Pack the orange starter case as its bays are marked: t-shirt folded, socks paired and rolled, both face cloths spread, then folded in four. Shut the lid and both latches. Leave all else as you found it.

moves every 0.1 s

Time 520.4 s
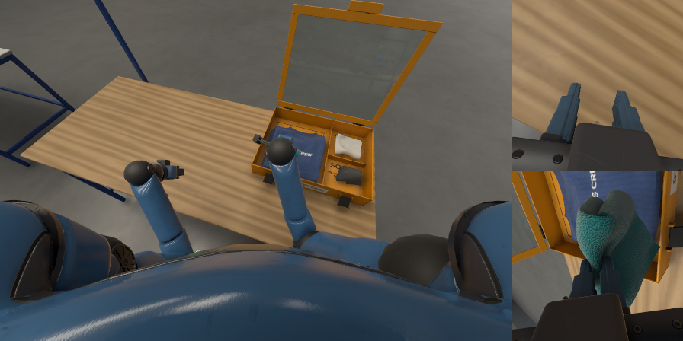C560 R525639356519576562477564427011e540650268 L413660340500586550600500501041e442653250 E500560

hold
hold
hold
hold
hold
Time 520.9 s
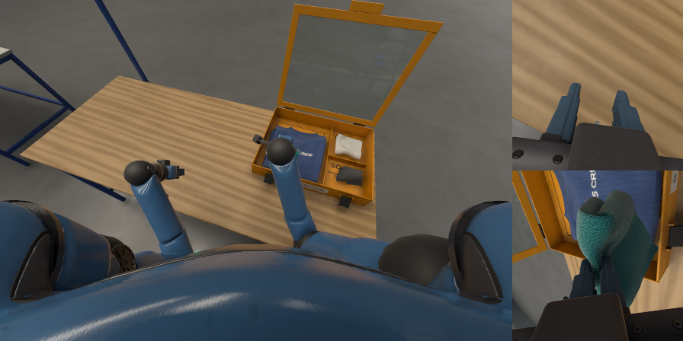C560 R525639356519576562477564427011e540650268 L413660340500586550600500501041e442653250 E500560

hold
hold
hold
hold
hold
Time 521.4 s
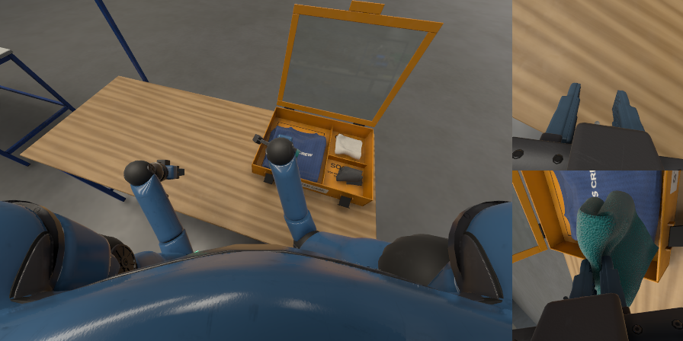C560 R525639356519576562477564427011e540650268 L413660340500586550600500501041e442653250 E500560

R512500500
R524500501499500500500
R529500502
R529500503
R528500503499500500500
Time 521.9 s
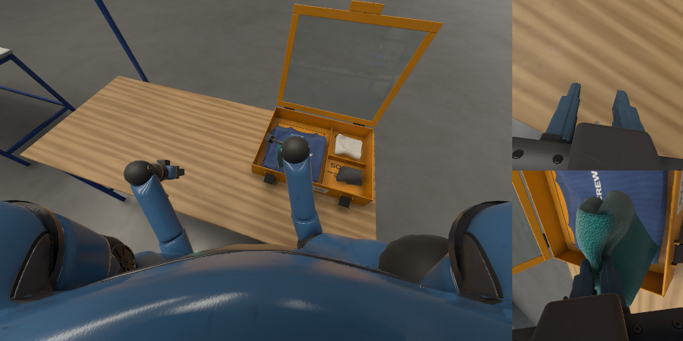C560 R535640356519577561477564426011e544651267 L413660340500586550600500501041e442653250 E500560

R527499504
R527500505
R527500505
R527500505499501499500
R526501505
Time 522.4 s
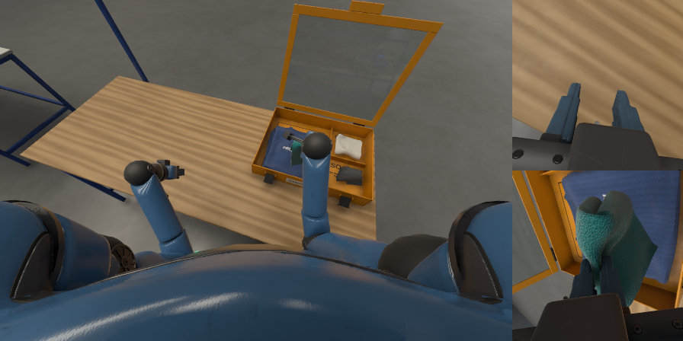C560 R552640359519578560476563426011e548651268 L413660340500586550600500501041e442653250 E500560

R526501506
R525501506
R525501507
R525501507499500500500
R525500508
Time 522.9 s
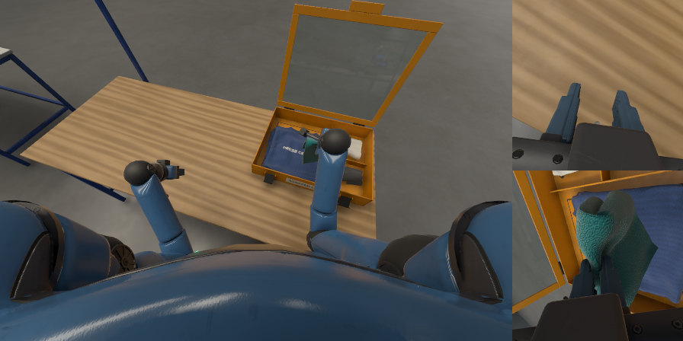C560 R566641363520578559476562425011e552650271 L413660340500586550600500501041e442653250 E500560

R524501508
R524501508
R524501509
R523501509
R523501509
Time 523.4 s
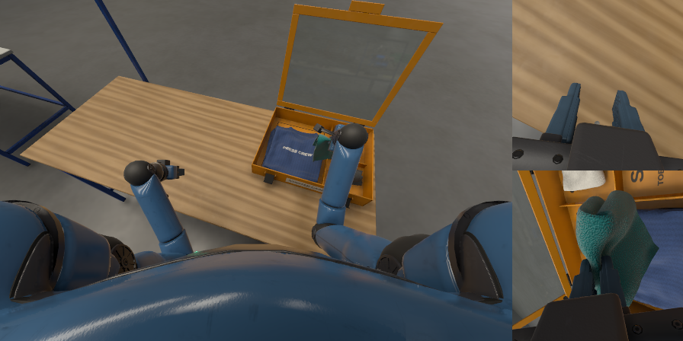C560 R579641368519579559476562425011e557649275 L413660340500586550600500501041e442653250 E500560

R522501510
R522501511
R522502511
R522502511
R522502512
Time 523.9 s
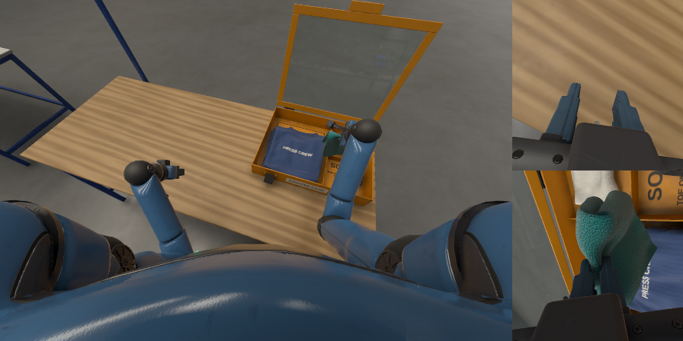C560 R591643374519579559476562425011e562646280 L413660340500586550600500501041e442653250 E500560

R522502512
R523502513501500499500
R523502514
R522502515
R522503515501500500500
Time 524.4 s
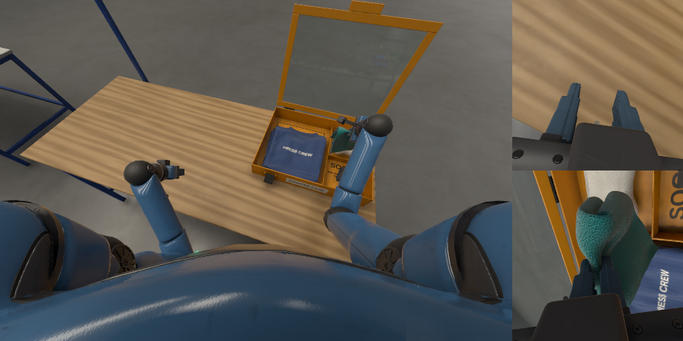C560 R604644382520578559476563426011e567643285 L413660340500586550600500501041e442653250 E500560

R521503515
R521503516
R520504517501499499500
R519504517
R518504517501500499500
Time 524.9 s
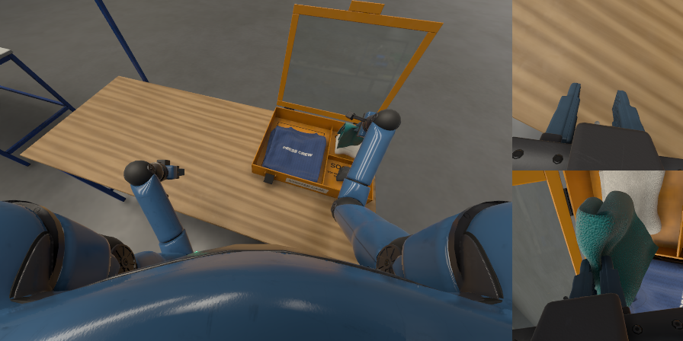C560 R615647391520577561476564427011e573638291 L413660340500586550600500501041e442653250 E500560

R517504517
R515504517
R514504517
R513504518
R512505518
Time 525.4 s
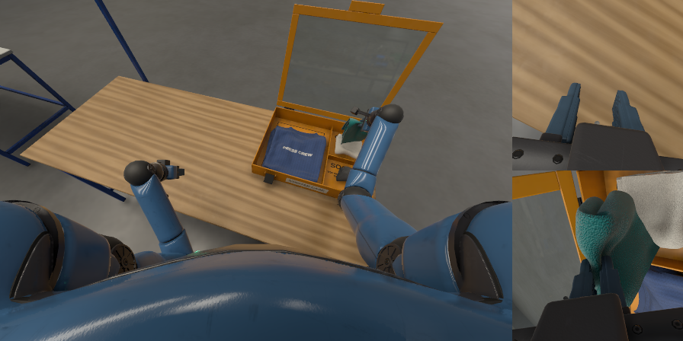C560 R624649401520577561476564427011e578632298 L413660340500586550600500501041e442653250 E500560

R511506518
R510506518
R510506518
R510507518
R509508519
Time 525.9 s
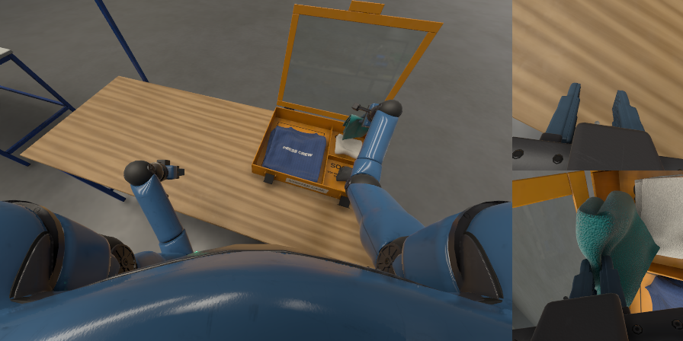C560 R629653410520577561476564427011e582624306 L413660340500586550600500501041e442653250 E500560

R507507518
R504504511
hold
hold
hold
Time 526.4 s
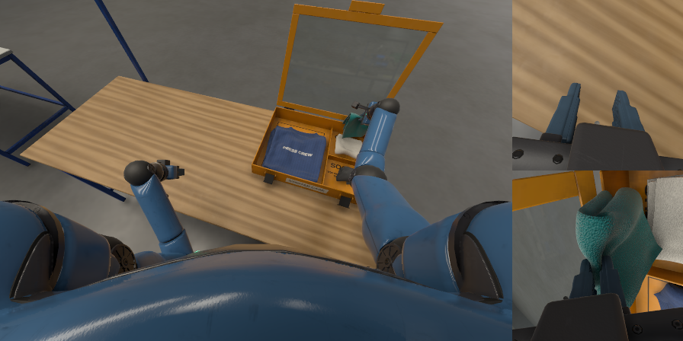C560 R632656416520577561476564427011e584619309 L413660340500586550600500501041e442653250 E500560

hold
hold
hold
hold
hold
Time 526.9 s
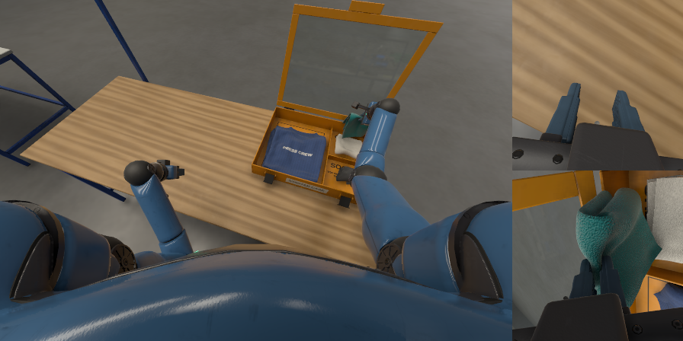C560 R632656416520577561476564427011e584619309 L413660340500586550600500501041e442653250 E500560

hold
hold
hold
hold
hold
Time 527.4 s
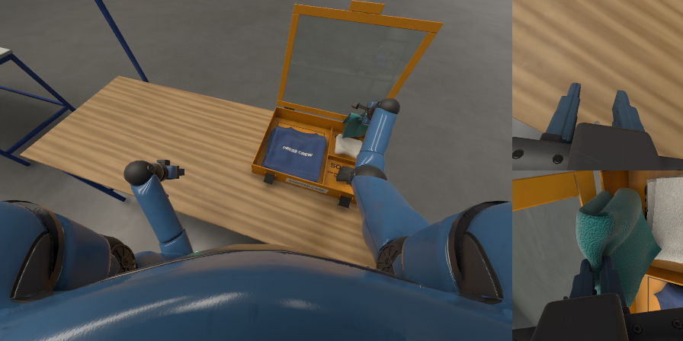C560 R632656416520577561476564427011e584620309 L413660340500586550600500501041e442653250 E500560

hold
hold
hold
R501499505502500499500
R503499510504499499500
R503500510504499499500
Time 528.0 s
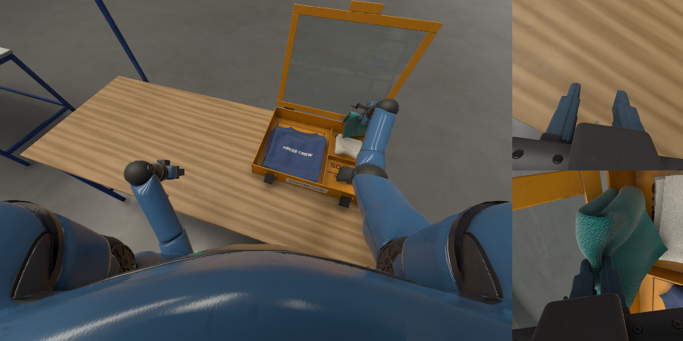C560 R633655419521574563477567429011e584618310 L413660340500586550600500501041e442653250 E500560

R502501507503500499500
R500504503
R499507499
R498511497
R498513495
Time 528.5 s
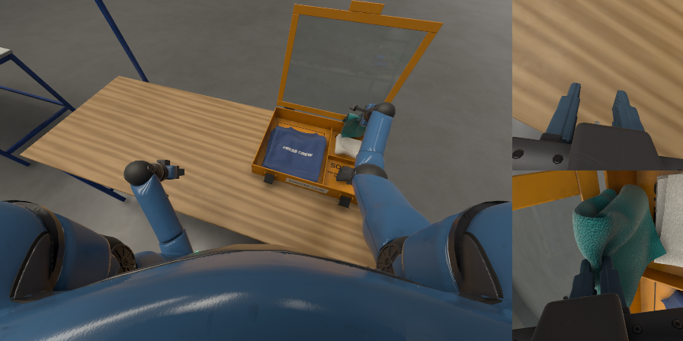C560 R632660419521573564477568430011e584618310 L413660340500586550600500501041e442653250 E500560

R497511493
R497508491
R496507488499500500500
R496505486
R495506485499499500500
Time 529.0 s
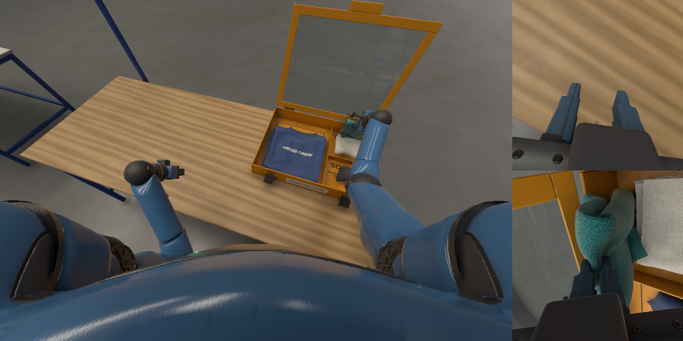C560 R630664413521574564476567430011e582625305 L413660340500586550600500501041e442653250 E500560

R495507486498499500500
R496507487498500500500
R496507489498500500500
R496507489
R496507489499499500500
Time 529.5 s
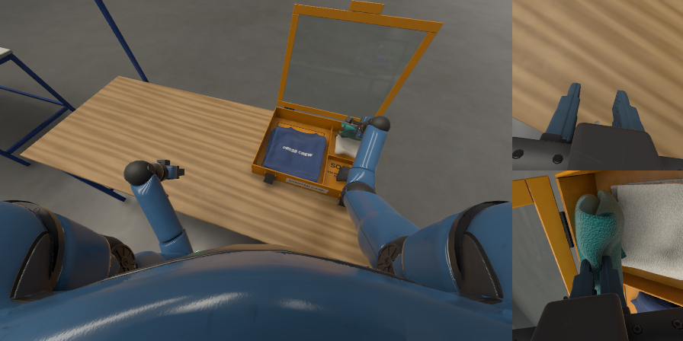C560 R628668406521576561476565428011e579630300 L413660340500586550600500501041e442653250 E500560

R497507489498499501500
R497507490498500501500
R496508490498500500500
R496509489498500500500
R496509489498500500500
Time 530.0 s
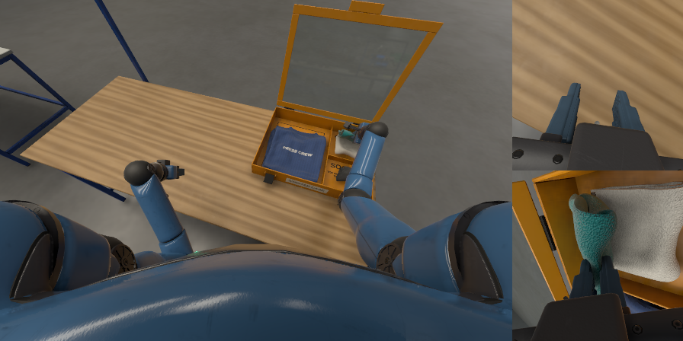C560 R626673401520578559475562426011e578634296 L413660340500586550600500501041e442653250 E500560

R496511488497499501500
R496511488497499501500
R497511488497500501500
R496511488497500501500
R496510489
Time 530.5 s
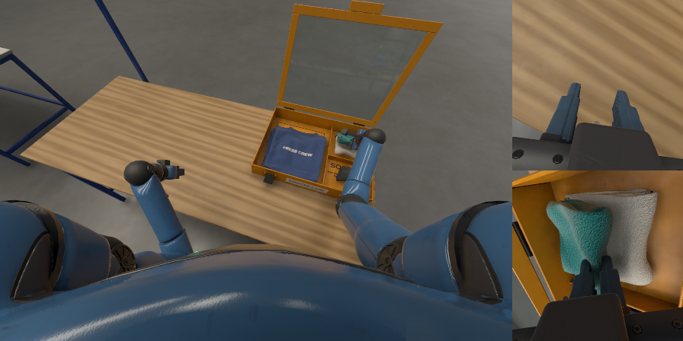C560 R624679394518581555474558423011e576637292 L413660340500586550600500501041e442653250 E500560

R497510490497500500500
R498509491497500501500
R497508493497500501500
R498508494497500501500
R499505496
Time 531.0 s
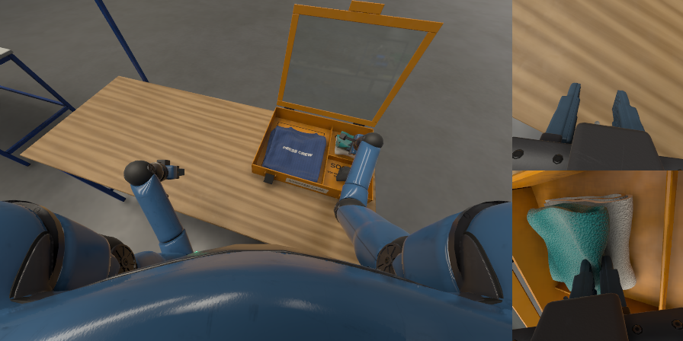C560 R623684391517584552473555421011e575639290 L413660340500586550600500501041e442653250 E500560

hold
hold
hold
R499500498
R498501496
R498501496499499500500
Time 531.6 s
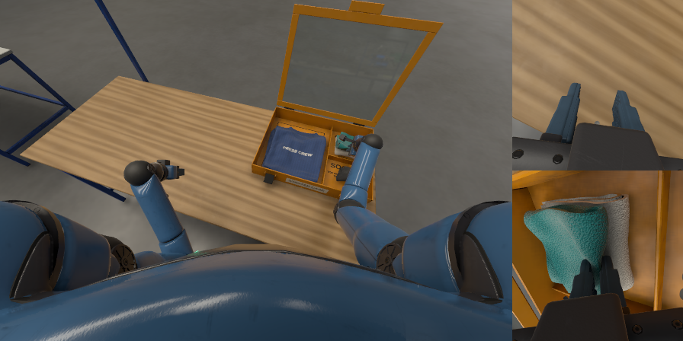C560 R622684389517584552473555421011e574640289 L413660340500586550600500501041e442653250 E500560

R499500496
R499500497
hold
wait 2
R500500500500500500510
R500500499500500500513
